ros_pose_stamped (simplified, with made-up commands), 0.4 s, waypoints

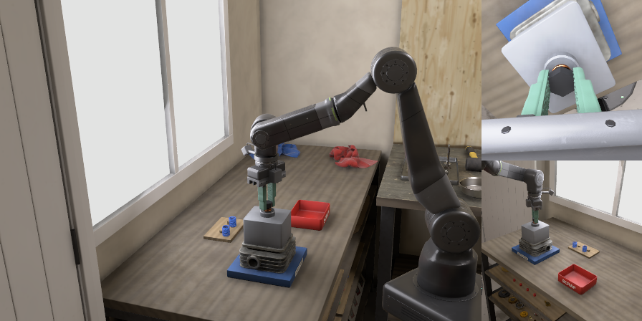R 453 303 203, 1 0 -100, 17 -99 0, 25. Base. Camera -633 1105 785, 79 -52 -31, -56 -83 -4
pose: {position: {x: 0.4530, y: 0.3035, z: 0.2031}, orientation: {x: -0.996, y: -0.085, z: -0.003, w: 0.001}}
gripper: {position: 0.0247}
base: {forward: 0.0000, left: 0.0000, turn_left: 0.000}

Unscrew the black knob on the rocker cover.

pose: {position: {x: 0.4528, y: 0.3032, z: 0.2033}, orientation: {x: -0.868, y: -0.497, z: -0.001, w: -0.002}}
gripper: {position: 0.0000}
